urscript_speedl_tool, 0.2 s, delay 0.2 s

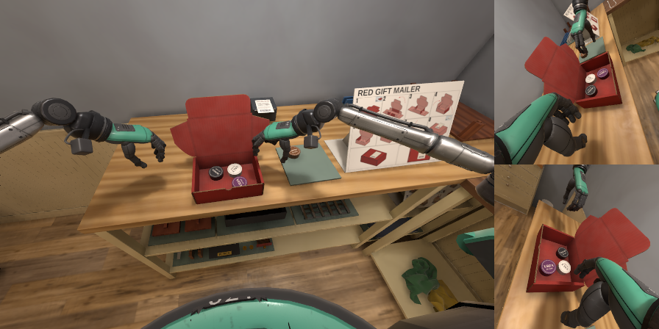R 75 418 412, -8 100 4, -93 -9 35, 74, tips 15 2 124, 24 91 125, 7 91 125, -10 40 66, -21 39 59. L -279 390 360, 0 100 1, -79 1 -61, 30, tips 15 -24 124, 21 -69 125, 4 -69 125, -12 -70 121, -28 -72 110. Base. Head -9 47. Camera 546, 0 75 66, 100 0 0

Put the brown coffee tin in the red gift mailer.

speedl(in_tool([-0.190, -0.080, 0.015, -0.01, -0.03, 0.48]), a=5) # right
rq_move(58) # right
set_thumb([0.000, 0.000, 0.000]) # right
set_index([0.000, 0.000, 0.000]) # right
set_middle([0.000, 0.000, 0.000]) # right
set_ring([0.000, 0.000, 0.000]) # right
set_little([0.000, 0.000, 0.000]) # right
speedl(in_tool([0.000, 0.000, 0.000, 0.00, 0.00, 0.00]), a=5) # left
rq_move(176) # left
set_thumb([0.000, 0.000, 0.000]) # left
set_index([0.000, 0.000, 0.000]) # left
set_middle([0.000, 0.000, 0.000]) # left
set_ring([0.000, 0.000, 0.000]) # left
set_little([0.000, 0.000, 0.000]) # left
set_base([0.000, 0.000, 0.00])
set_head([0.00, 0.00])
